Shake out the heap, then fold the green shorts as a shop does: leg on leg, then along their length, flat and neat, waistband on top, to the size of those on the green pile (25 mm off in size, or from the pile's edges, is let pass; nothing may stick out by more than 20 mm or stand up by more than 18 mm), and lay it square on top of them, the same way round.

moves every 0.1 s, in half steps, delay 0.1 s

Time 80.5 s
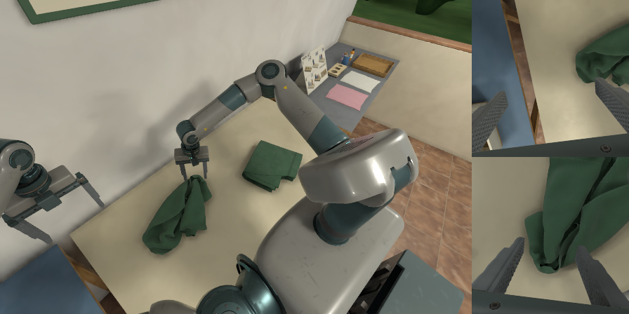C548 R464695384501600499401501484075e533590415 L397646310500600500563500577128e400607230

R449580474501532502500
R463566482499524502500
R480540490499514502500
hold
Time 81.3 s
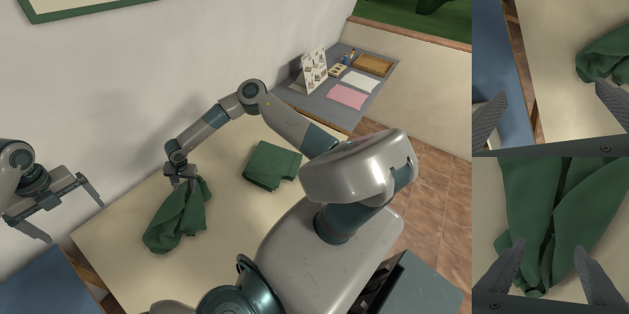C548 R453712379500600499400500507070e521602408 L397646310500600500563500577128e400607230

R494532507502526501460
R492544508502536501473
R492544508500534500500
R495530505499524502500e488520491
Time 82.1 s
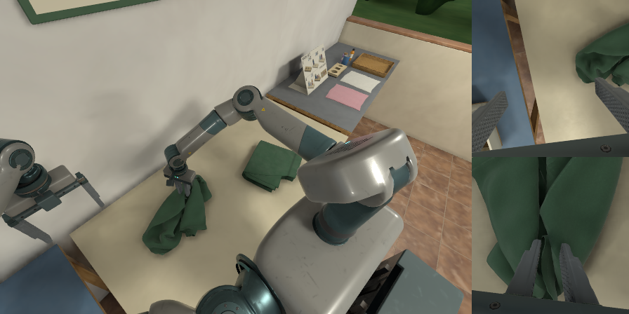C548 R450720381500600500405500530028e518607406 L397646310500600500563500577128e400607230

hold
R502502499
R502508499
R502512499
R502512501
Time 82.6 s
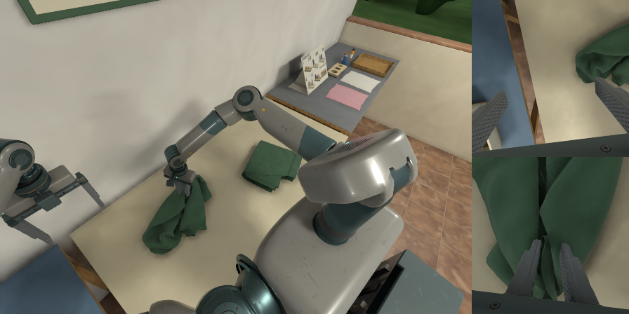C548 R450721380500600500405500530028e518608406 L397646310500600500563500577128e400607230

R502512501
R504512499
R504512499
R504512499
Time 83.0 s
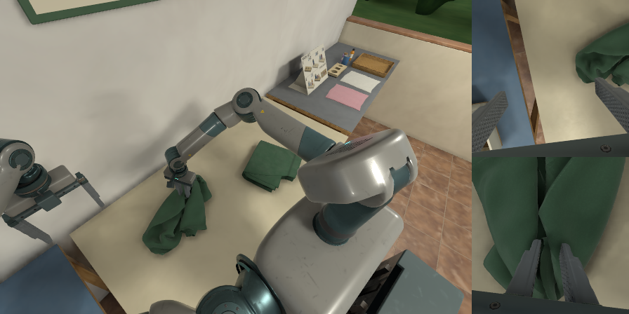C548 R450723381500600500405500530028e518610406 L397646310500600500563500577128e400607230

R502512501
R502512501
R502512501
R502512499
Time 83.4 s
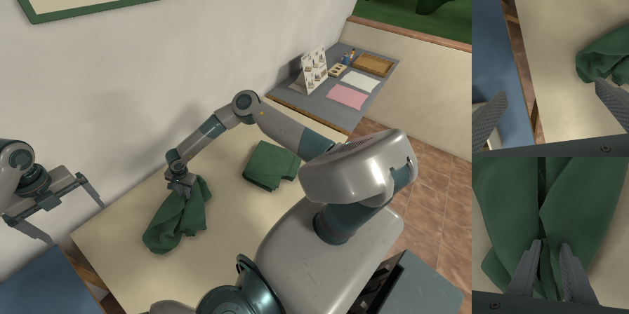C548 R450726381500600500405500530028e517612406 L397646310500600500563500577128e400607230

R502512499
R502512499
R504512501
R504512501
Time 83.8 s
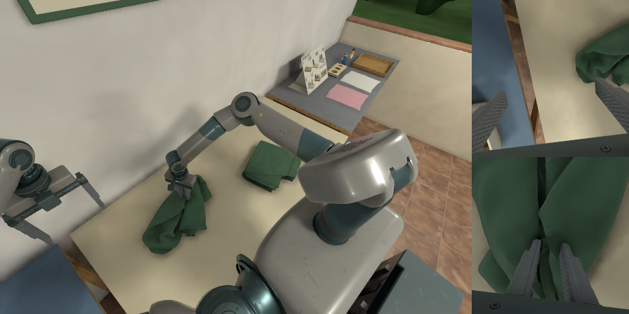C548 R450728380500600500405500530028e517613405 L397646310500600500563500577128e400607230

R502512501
R502514499
R502514499
R504514499
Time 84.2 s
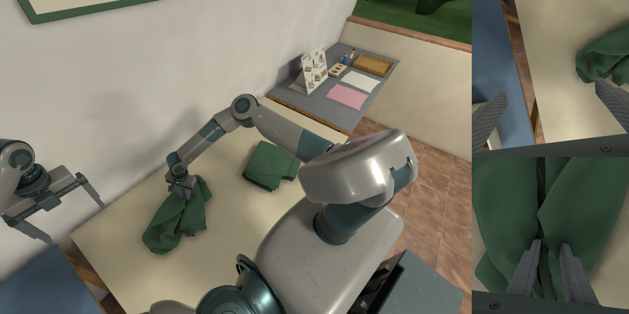C548 R450731381500600500405500530028e517615405 L397646310500600500563500577128e400607230

R502512499
hold
R504494499
hold
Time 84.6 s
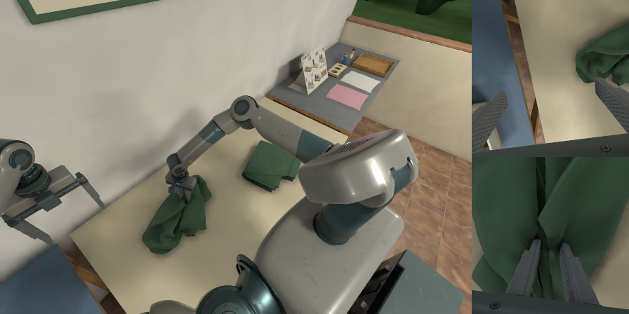C548 R450732380500600500405500530028e516617405 L397646310500600500563500577128e400607230

hold
R502500499
hold
hold
R504500499500500500490
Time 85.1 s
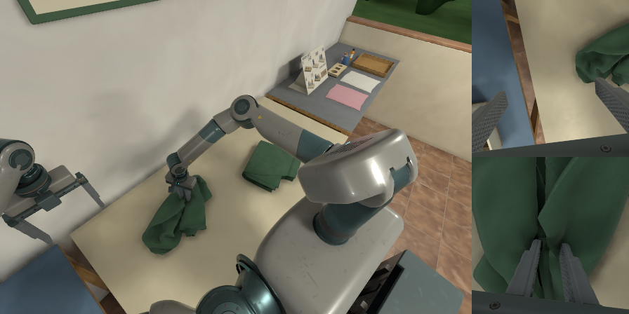C548 R450732381500600500405500530028e517616405 L397646310500600500563500577128e400607230

R504500499500500500490
R504500499500500500493
hold
hold
R502500499500500500504
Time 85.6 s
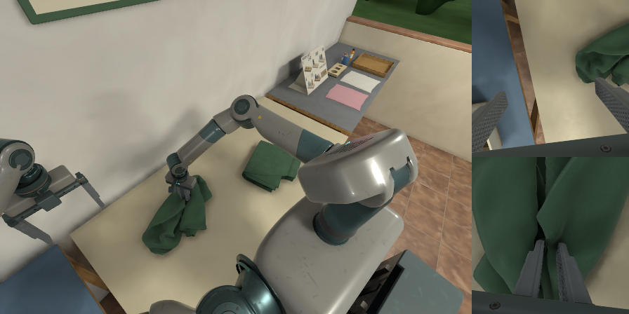C548 R450732380500600500405500530019e517616405 L397646310500600500563500577128e400607230

hold
hold
R504502499500500500493
R504502499500500500493
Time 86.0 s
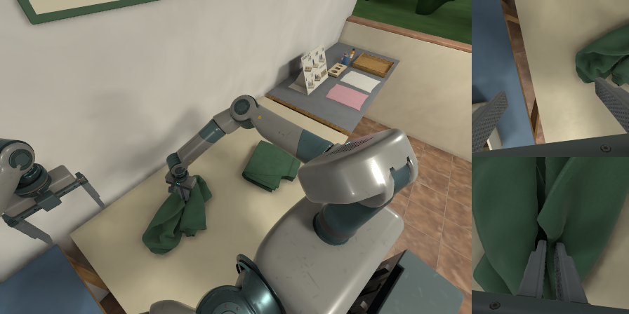C548 R450732380500600500405500530012e517616405 L397646310500600500563500577128e400607230

R504500499
hold
hold
R502502499500500500490
hold
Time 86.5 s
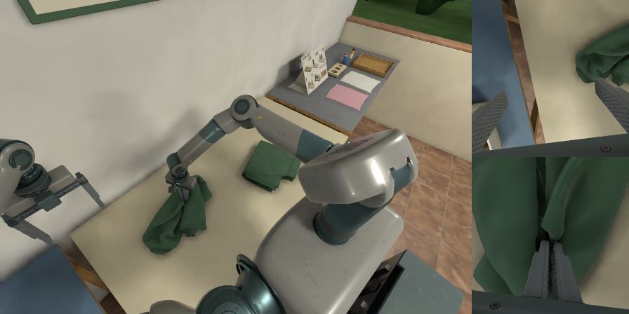C548 R450732380500600500405500530006e517616405 L397646310500600500563500577128e400607230

hold
R504500499
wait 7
R504480499 L506494500502494499500
R504456499 L508492500505488497500
R504426499 L512486501509482496500
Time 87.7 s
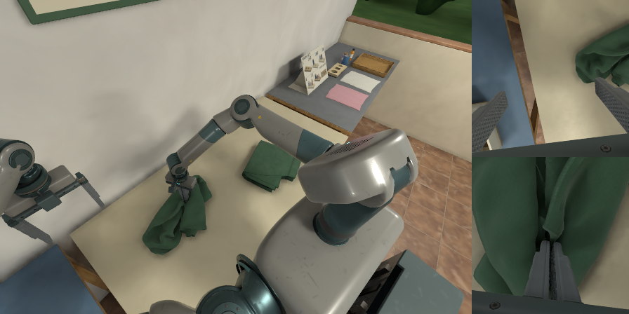C548 R450731380500600501405500530004e517615405 L397646310501600500563500578128e400607230

R504408499498500499500 L516484502510478494500
R505396497 L518480503512476493500
R505394495 L518480503512476493500
R507396496e515434500 L518480503513474491500
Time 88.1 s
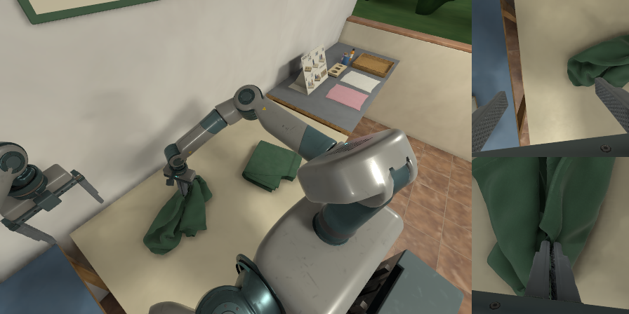C548 R450717380500600500405500530004e520606407 L399644311504600506552493585128e401607227

R509396496 L520478503511474489500
R510396494 L519476505510474484500
R514396493 L521474506511474480500
R519398493 L523474508512472478500
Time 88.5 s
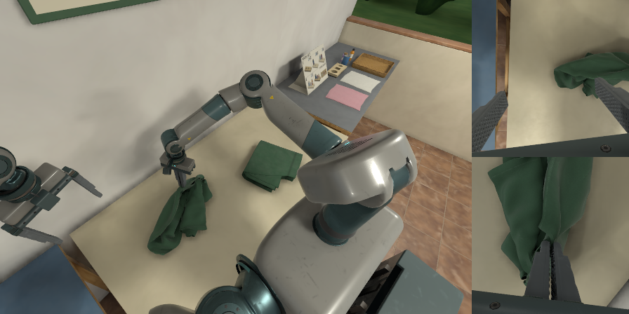C548 R451698379500600500405500530004e523593408 L402641311509599514537484591128e402607224

R522398489 L525474507512472478500
R523398485 L527472509512472478500
R526398486e526440495 L525470509513474476500
R528398487e529440493 L525470509513474476500
